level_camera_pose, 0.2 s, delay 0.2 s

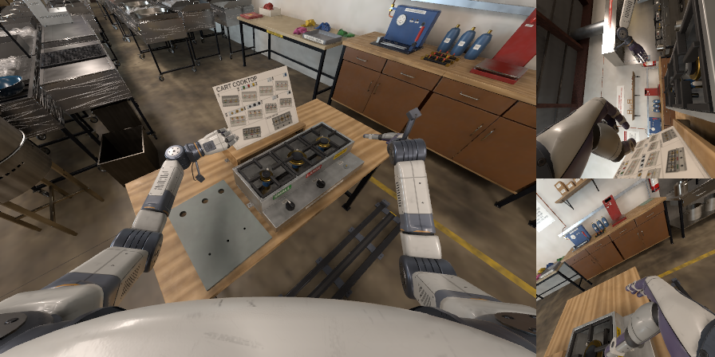R 432 444 561, -29 47 83, 96 17 23, 96, tips 15 -12 123, 21 104 125, 4 107 125, -12 107 122, -28 104 102. L -145 481 588, 44 31 84, -83 50 26, 9, tips 15 -30 124, 16 -64 125, 6 -44 75, -10 -40 66, -22 -39 60. Base. Head 0 52. Camera 1525, 0 79 62, 100 0 0
R608611390471547583596517523096t500500500i500500500m500500500r500500500l500500500 L464620397544531584417550526009t500500500i500500500m500500500r500500500l500500500 B500500500 E500500

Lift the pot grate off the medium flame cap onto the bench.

R608612391471547583596517523096i500502500 L464621398544531584417550525009i500499500r499500500 B542443575
